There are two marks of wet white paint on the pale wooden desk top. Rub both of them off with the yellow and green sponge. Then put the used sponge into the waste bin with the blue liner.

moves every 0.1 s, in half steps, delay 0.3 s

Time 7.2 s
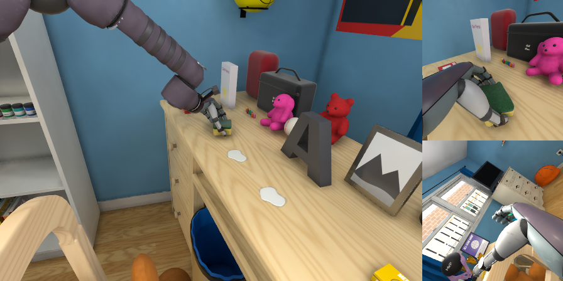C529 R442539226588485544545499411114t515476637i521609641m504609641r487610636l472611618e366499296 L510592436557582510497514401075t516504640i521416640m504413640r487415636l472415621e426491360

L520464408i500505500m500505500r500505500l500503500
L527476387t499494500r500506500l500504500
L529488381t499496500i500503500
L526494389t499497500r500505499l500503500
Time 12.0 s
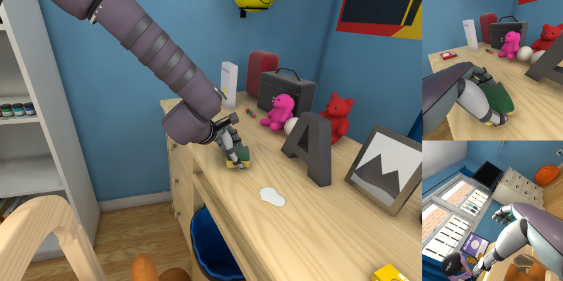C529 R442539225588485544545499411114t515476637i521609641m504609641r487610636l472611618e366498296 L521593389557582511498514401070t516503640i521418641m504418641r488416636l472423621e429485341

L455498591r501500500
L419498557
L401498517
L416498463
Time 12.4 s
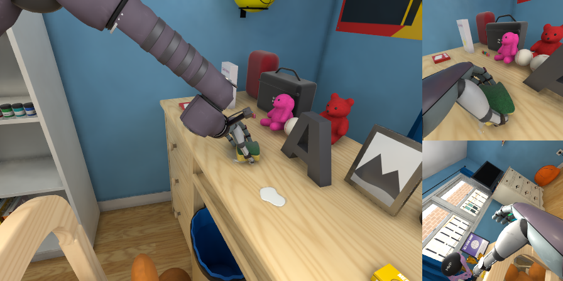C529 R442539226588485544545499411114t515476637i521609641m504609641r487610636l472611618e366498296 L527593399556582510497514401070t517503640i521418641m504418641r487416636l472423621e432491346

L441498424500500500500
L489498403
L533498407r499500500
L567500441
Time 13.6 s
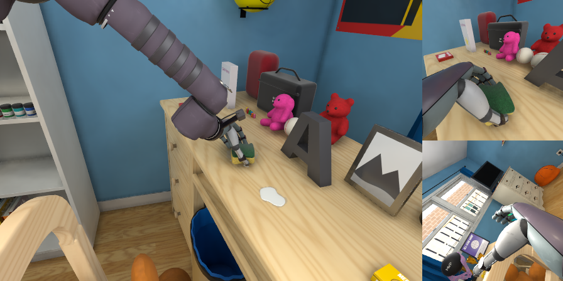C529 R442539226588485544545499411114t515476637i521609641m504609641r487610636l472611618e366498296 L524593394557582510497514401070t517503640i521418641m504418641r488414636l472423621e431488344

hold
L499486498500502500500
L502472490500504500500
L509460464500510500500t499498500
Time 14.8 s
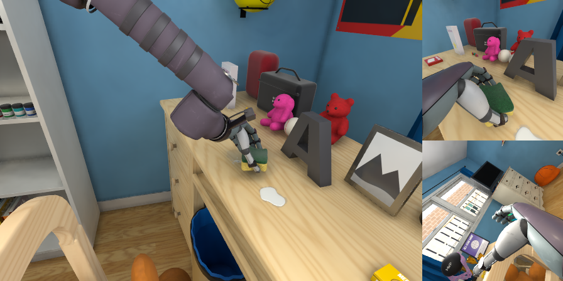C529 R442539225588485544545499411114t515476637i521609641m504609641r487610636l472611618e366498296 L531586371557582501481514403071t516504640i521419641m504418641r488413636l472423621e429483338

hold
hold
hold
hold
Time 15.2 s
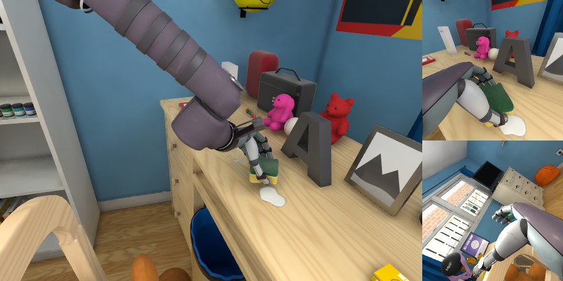C529 R442539225588485544545499411114t515476637i521609641m504609641r487610636l472611618e366498296 L534585363557582498477514404071t516504640i521419641m504418641r488413636l472423621e429483336

hold
L501500488
L505504478
L512512456
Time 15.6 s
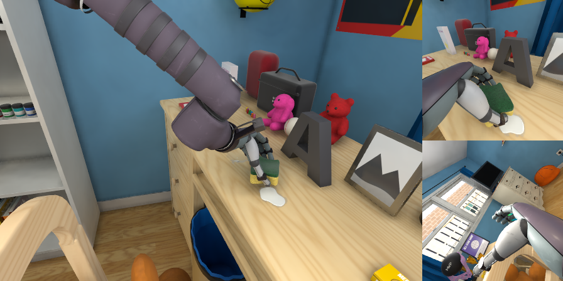C529 R442539225588485544545499411114t515476637i521609641m504609641r487610636l472611618e366498296 L534585363558582498477514404071t516504640i521419641m504418641r488413636l472423621e430483335

L515520444
L516532446
L510538457
L508530471
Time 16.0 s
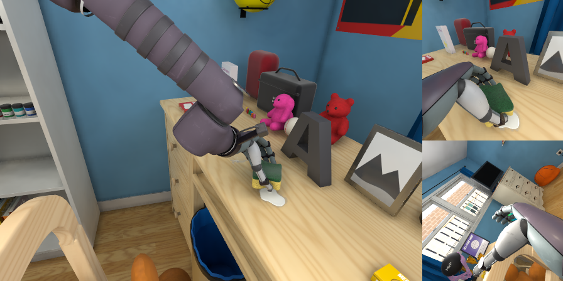C529 R442539225588485544545499411114t515476637i521609641m504609641r487610636l472611618e366498296 L535587359557582498477514404071t516504640i521419641m504418641r488413636l472423621e430484334

L509516478
L513504489
L513502500r500500499
L507500514
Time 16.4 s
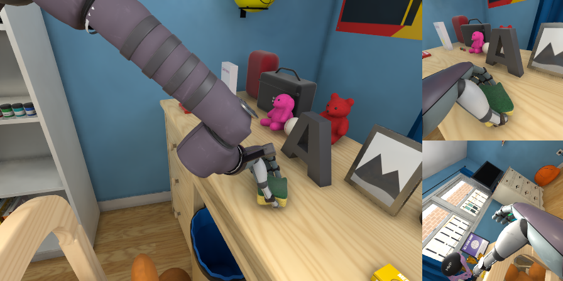C529 R442539226588485544545499411114t515476637i521609641m504609641r487610636l472611618e366498296 L538592352558582498477514404071t516504640i521419641m504417641r488413636l472423621e434488330

L496500524
L481500525
L469498519r500500501
L466498503
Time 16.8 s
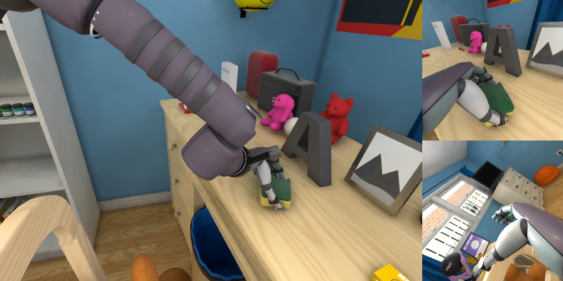C529 R442539225588485544545499411114t515476637i521609641m504609641r487610636l472611618e366498296 L539593352558582498477514404071t516504640i521419641m504418641r488413635l472423621e435490330

L469498486
L482498471
L497498461
L517500463
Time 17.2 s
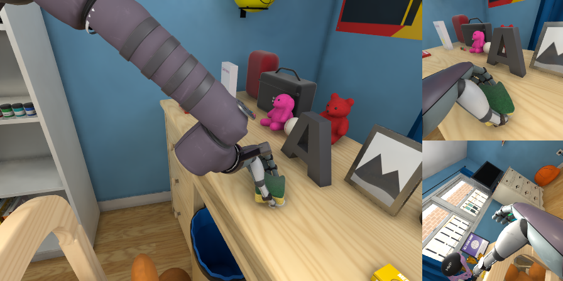C529 R442539225588485544545499411114t515476637i521609641m504609641r487610636l472611618e366498296 L536593354558582498477514404071t516504640i521418641m504418641r488412636l472423621e434488331

L532500474
L540500492
L538500515
L525500537
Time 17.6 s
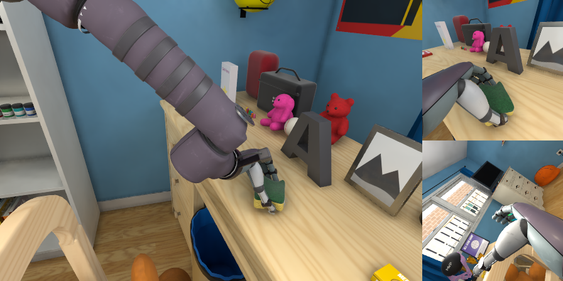C529 R442539226588485544545499411114t515476637i521609641m504609641r487610636l472611618e366498296 L537593349558582498477514404071t516504640i521418641m504417641r488412636l472423621e434488329

L505498551
L479498552
L457498545
L443498519
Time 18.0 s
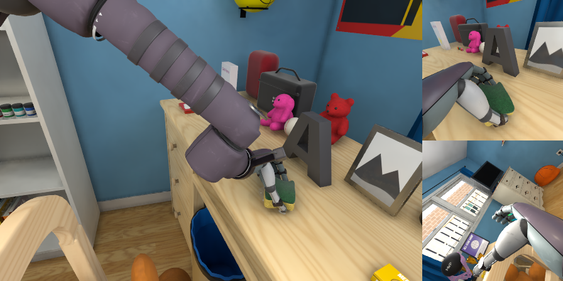C529 R442539225588485544545499411114t515476637i521609641m504609641r487610636l472611618e366498296 L541593351557582498477514404071t516504640i521418641m504418641r488413636l472423621e436491330

L439498489
L456498455
L479498434
L515498426
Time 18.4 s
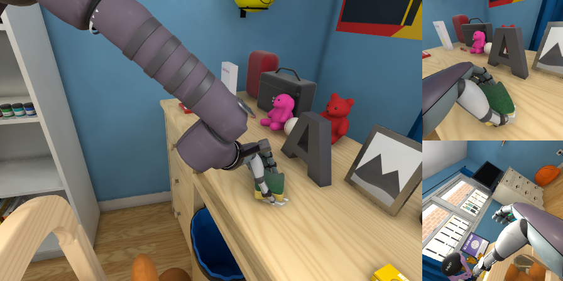C529 R442539226588485544545499411114t515476637i521609641m504609641r487610636l472611618e366498296 L535593357558582498477514404071t516504640i521418641m504418641r488412636l472423621e434488332

L546500435
L570500466
L578500505
L562500550
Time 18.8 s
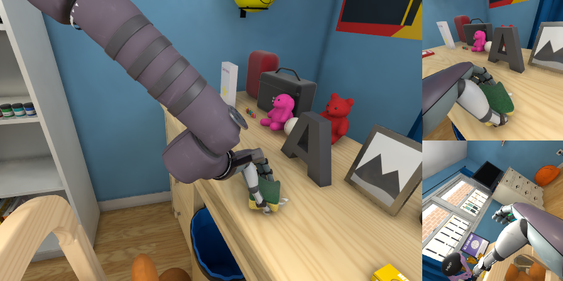C529 R442539225588485544545499411114t515476637i521609641m504609641r487610636l472611618e366498296 L533593348558582498477514404071t515504640i521418641m504417641r488412636l472423621e433486329

L535500581
L490498594
L449498587
L414498553
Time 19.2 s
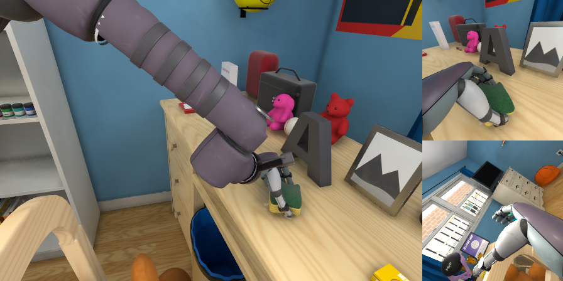C529 R442539225588485544545499411114t515476637i521609641m504609641r487610636l472611618e366498296 L544593348557582498477513404071t516504640i521418641m504418641r488413636l472423621e437493329

L402498508
L416498456
L448498421
L496498404
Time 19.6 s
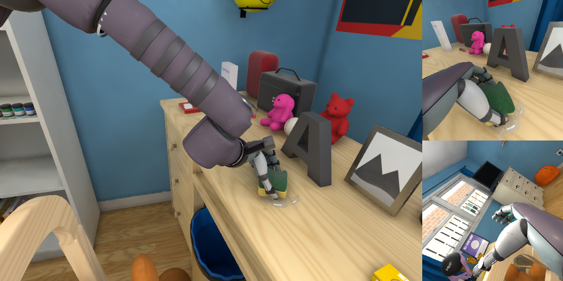C529 R442539226588485544545499411114t515476637i521609641m504609641r487610636l472611618e366498296 L537593360558582498477514404071t516504640i521418641m504418641r488413636l472423621e434490334

L539500410
L570500446
L580500490
L554498534
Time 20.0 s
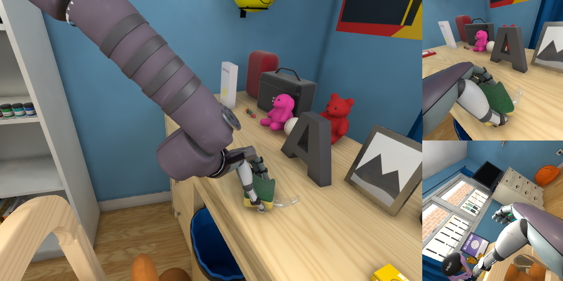C529 R442539225588485544545499411114t515476637i521609641m504609641r487610636l472611618e366498296 L530593349558582498477514404071t516504640i521418641m504417641r488412636l472423621e432484329

L521498557
L498498552
hold
hold
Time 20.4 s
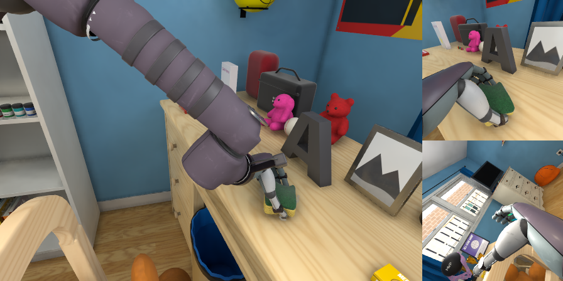C529 R442539225588485544545499411114t515476637i521609641m504609641r487610636l472611618e366498296 L541593347557582498477514404071t516504640i521418641m504418641r488413636l472423621e436491328

hold
L498498501
L498498501
hold
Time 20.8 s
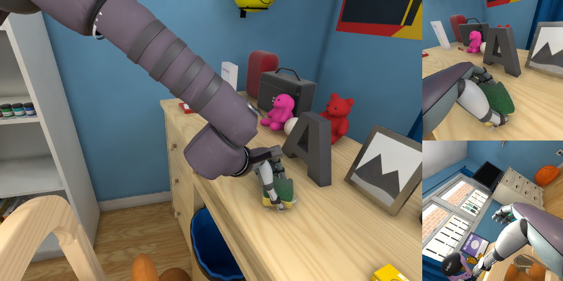C529 R442539225588485544545499411114t515476637i521609641m504609641r487610636l472611618e366498296 L540593352557582498477514404071t516504640i521418641m504418641r488413636l472423621e435491331

L496490502
L493478503
L473462509501502497500
L449452518500504496500
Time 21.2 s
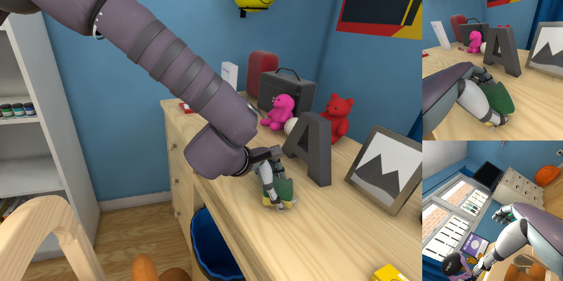C529 R442539226588485544545499411114t515476637i521609641m504609641r487610636l472611618e366498296 L540593352557582498477514404071t516504640i521418641m504418641r488413636l472423621e435491331

L416458529500506496500
L391472542498506496500
L373486546498506496500
L364494550498504496500
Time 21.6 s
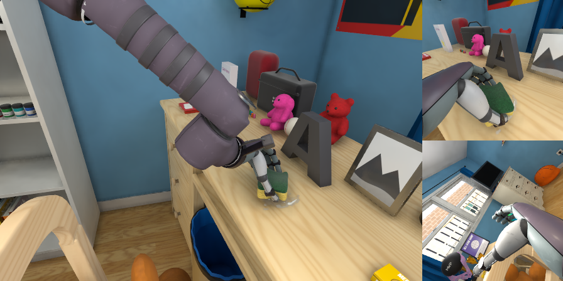C529 R442539226588485544545499411114t515476637i521609641m504609641r487610636l472611618e366498296 L536587354559581497476514404071t516504640i521418641m504418641r488412636l472423621e432486332

L362498551497504495500
L362498551497504495500
L364498550497506495500
L364496550498506496500
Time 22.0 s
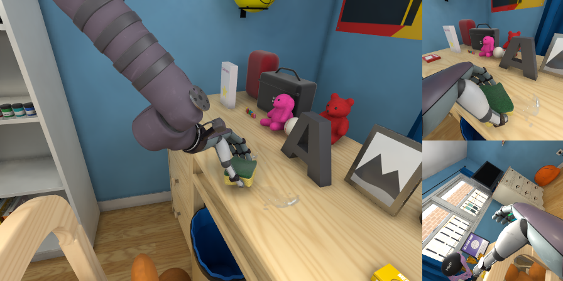C529 R442539225588485544545499411114t515476637i521609641m504609641r487610636l472611618e366498296 L516585362560580495473514405071t516504640i521419641m504418641r488412636l472423621e423474335

L370498548498506496500
L379498543498504496500
L401498534500504496500
L425498525
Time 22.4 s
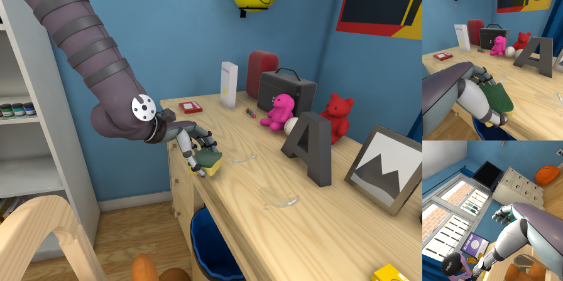C529 R442539226588485544545499411114t515476637i521609641m504609641r487610636l472611618e366498296 L494585370562578492471514405071t516504640i521419641m504418641r488412636l472423621e414467342

L454498516499502498500
hold
hold
hold
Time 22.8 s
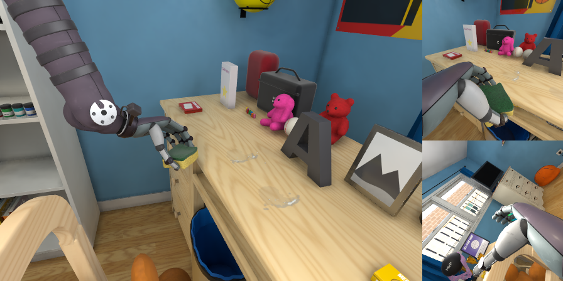C529 R442539225588485544545499411114t515476637i521609641m504609641r487610636l472611618e366498295 L479585376563577490469514406071t516504640i521419641m504418641r488412636l472423621e407463347

hold
L508498503500498500500
L522498505503496501500
L548500508504492503500
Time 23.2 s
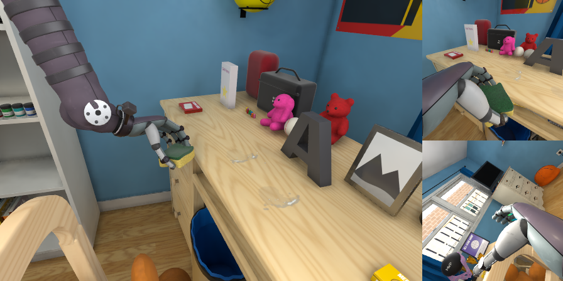C529 R442539225588485544545499411114t515476637i521609641m504609641r487610636l472611618e366498295 L477585376564577490469513406071t516504640i521419641m504418641r488412636l472423621e405463348

L574500511503490505500
L599500516503486507500
L616500519504484509500
L625502520505482511500
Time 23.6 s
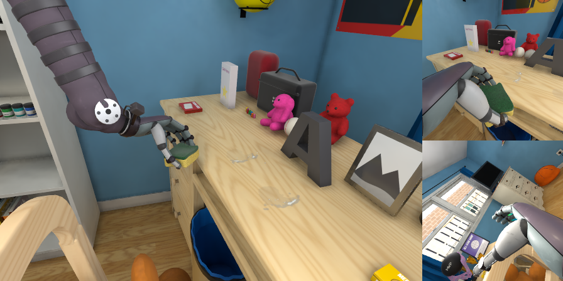C529 R442539226588485544545499411114t515476637i521609641m504609641r487610636l472611618e366498295 L482585378563577492471514405071t516504640i521419641m504418641r488412636l472423621e407464347

L629502518504482509500
L624508518504484509500
L612516517503486507500
L583528511503490505500
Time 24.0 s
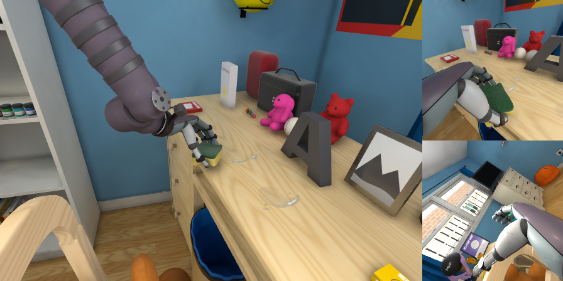C529 R442539226588485544545499411114t515476637i521609641m504609641r487610636l472611618e366498296 L501586382559581500479515403071t516504640i521419641m504418641r488412636l472423621e416469343

L554536507
L530530508
L520516510
L509504514
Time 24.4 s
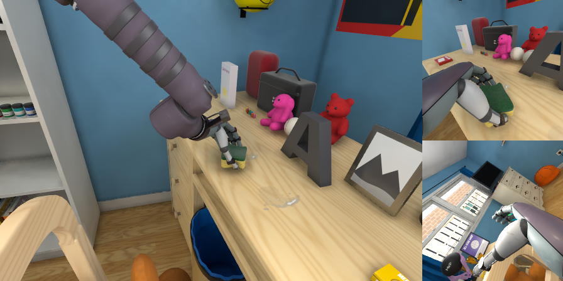C529 R442539225588485544545499411114t515476637i521609641m504609641r487610636l472611618e366498296 L518590384555583506486516402071t516504640i521419641m504418641r488412636l472423621e426479338

L494504516
L479504512
L469502504
L465502488
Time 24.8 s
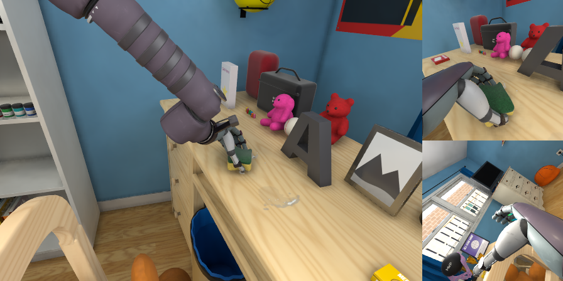C529 R442539225588485544545499411114t515476637i521609641m504609641r487610636l472611618e366498296 L521593386555583506486516402071t517504640i521419641m504418641r488412636l472423621e430484338

L471502472
L487502460
L509502458
L532502469
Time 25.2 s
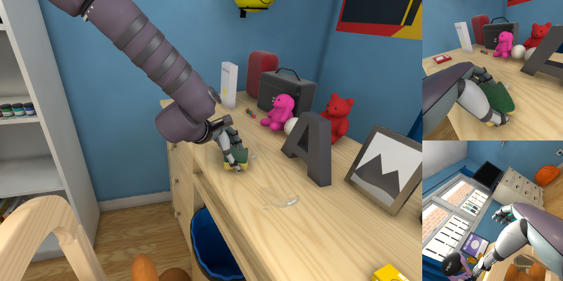C529 R442539226588485544545499411114t515476637i521609641m504609641r487610636l472611618e366498296 L518593386556583506487516402071t518504640i521418641m504418641r488412636l472423621e429483338

L547502486500500500500
L548502512
L540502536
L514502556
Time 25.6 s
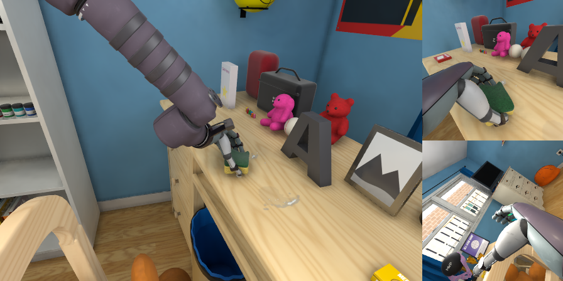C529 R442539226588485544545499411114t515476637i521609641m504609641r487610636l472611618e366498296 L520593381555583506487516402070t517503640i521418641m504417641r488412636l472423621e429482336

L485502561
L451502546
L428502521
L426502485
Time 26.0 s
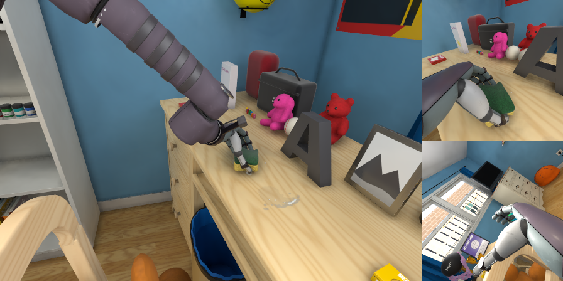C529 R442539225588485544545499411114t515476637i521609641m504609641r487610636l472611618e366498295 L525593386555583506487516402071t518505640i521418641m504418641r488413636l472423621e431486339

L435502454
L469502431
L502502426
L540502441
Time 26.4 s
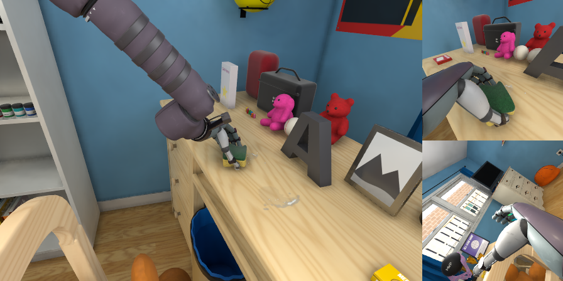C529 R442539226588485544545499411114t515476637i521609641m504609641r487610636l472611618e366498295 L516593389556583506487516402071t518504640i521418641m504418641r488412636l472423621e429483340

L564502467
L571502504
L562502537
L532502558
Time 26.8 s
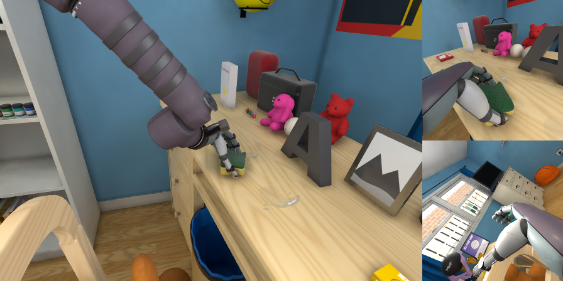C529 R442539226588485544545499411114t515476637i521609641m504609641r487610636l472611618e366498296 L517593380556583507487517402070t517503640i521418641m504417641r488412636l472423621e428481336

L498502565
L464502544
L446502517
L453502498
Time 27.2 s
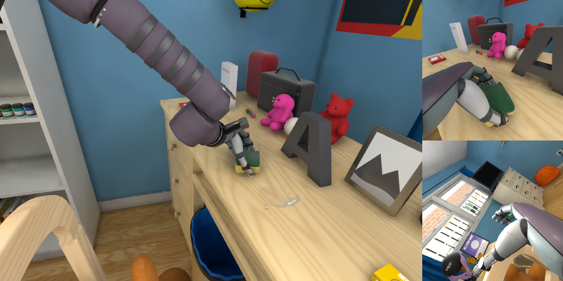C529 R442539225588485544545499411114t515476637i521609641m504609641r487610636l472611618e366498295 L526593384555583506487516402071t517505640i521418641m504418641r488413636l472423621e431486338

L470500492
hold
hold
L493502499
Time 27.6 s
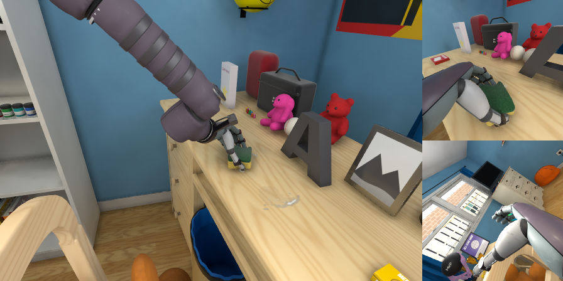C529 R442539225588485544545499411114t515476637i521609641m504609641r487610636l472611618e366498295 L520593388556583506487516402071t518504640i521418641m504418641r488412636l472423621e430484339

hold
hold
L497494499
L503484501
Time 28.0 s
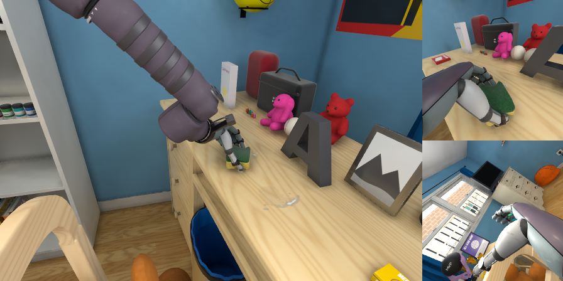C529 R442539226588485544545499411114t515476637i521609641m504609641r487610636l472611618e366498295 L520593388556583506487516402071t518504640i521418641m504418641r488412636l472423621e429484339

L524476508
L554474516
L568490521
L562514519
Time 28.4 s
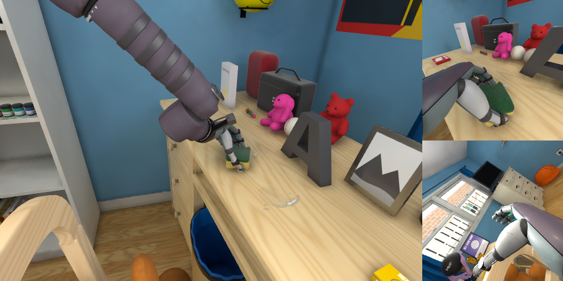C529 R442539226588485544545499411114t515476637i521609641m504609641r487610636l472611618e366498295 L520592388555583506487516402071t516504640i521418641m504418641r488412636l472423621e429483339

L547524515
L535516512
L519506515
L502504519
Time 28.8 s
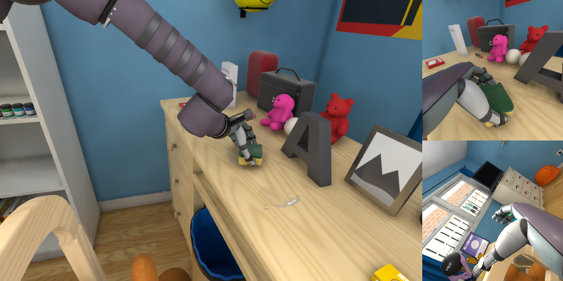C529 R442539226588485544545499411114t515476637i521609641m504609641r487610636l472611618e366498295 L530592391555583507487517402071t516504640i521419641m504418641r488412636l472423621e432488341

L484504517
L467502509
L461502492
L462500472
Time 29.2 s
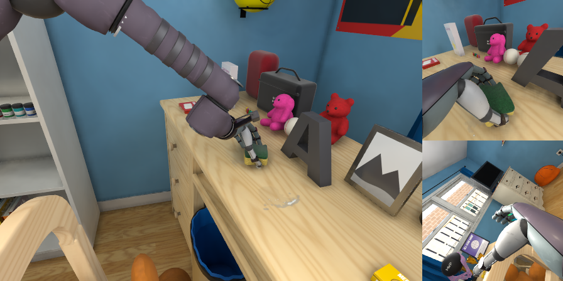C529 R442539225588485544545499411114t515476637i521609641m504609641r487610636l472611618e366498295 L533593393556583506487516402071t517505640i521418641m504418641r488413636l472423621e434492343

L479502457
L502502448
L528502457
L551502473
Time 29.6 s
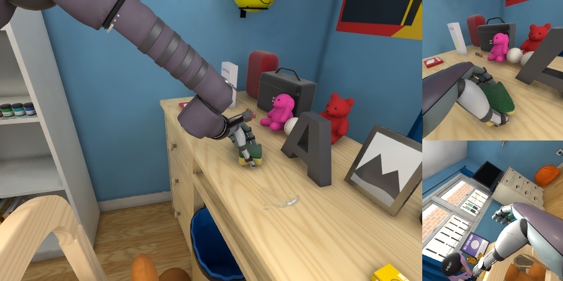C529 R442539226588485544545499411114t515476637i521609641m504609641r487610636l472611618e366498295 L529593392556583506487516402071t518504640i521418641m504418641r488412636l472423621e432490342

L560502504
L556502537
L529502559
L494502570
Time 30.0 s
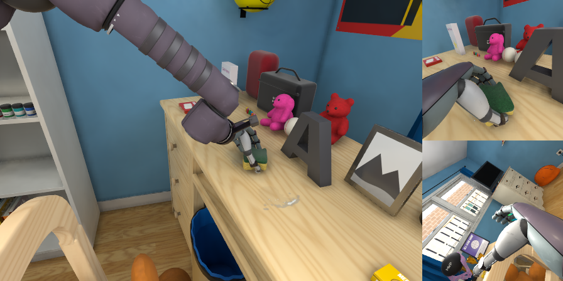C529 R442539225588485544545499411114t515476637i521609641m504609641r487610636l472611618e366498295 L533592387555583507487516402071t517504640i521418641m504417641r488412636l472423621e433490340

L456502557
L429502532
L420502496
L426502462
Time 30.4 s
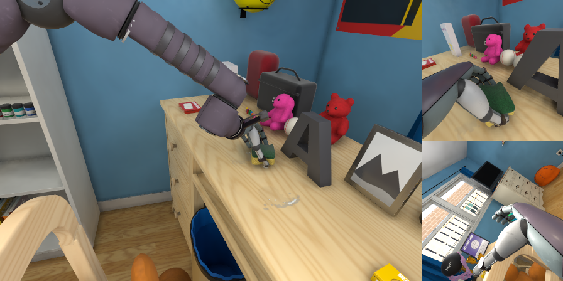C529 R442539225588485544545499411114t515476637i521609641m504609641r487610636l472611618e366498295 L538593395555583506487516402071t518505640i521418641m504418641r488413636l472423621e435496345

L454502438
L488502426
L524502435
L553502459
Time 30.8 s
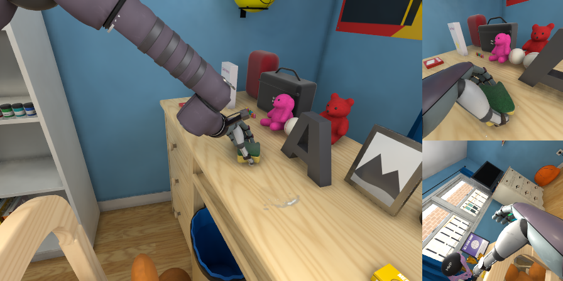C529 R442539226588485544545499411114t515476637i521609641m504609641r487610636l472611618e366498295 L526593393556583506487516402071t518504640i521418641m504417641r488412636l472423621e432488342

L557502494
L543502528
L520502537
L506502530
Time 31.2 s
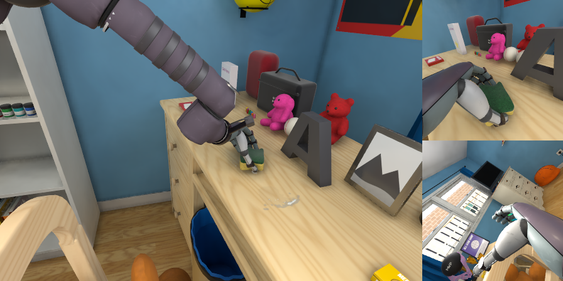C529 R442539225588485544545499411114t515476637i521609641m504609641r487610636l472611618e366498295 L531593386556583507487517402071t517503640i521418641m504417641r488412636l472423621e433489339

hold
hold
L496502502
hold
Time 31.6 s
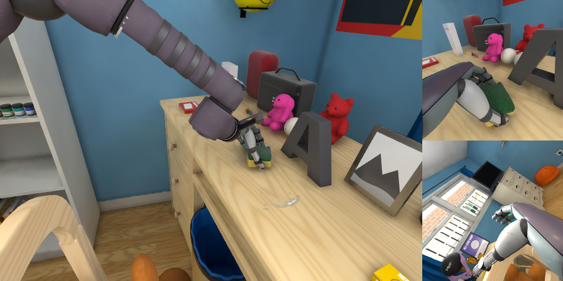C529 R442539225588485544545499411114t515476637i521609641m504609641r487610636l472611618e366498295 L535593390555583506487516402071t517505640i521418641m504418641r488413636l472423621e434493343

hold
L497492499
L498480492
L502466472502502499500
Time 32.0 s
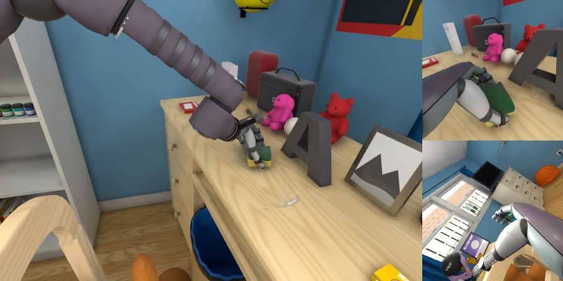C529 R442539225588485544545499411114t515476637i521609641m504609641r487610636l472611618e366498295 L536593391556583506487516402072t517505640i521418641m504418641r488413636l472423621e434493343

L508456447502504499500
L513464416
L517478396500504500500
L521490379500506500500
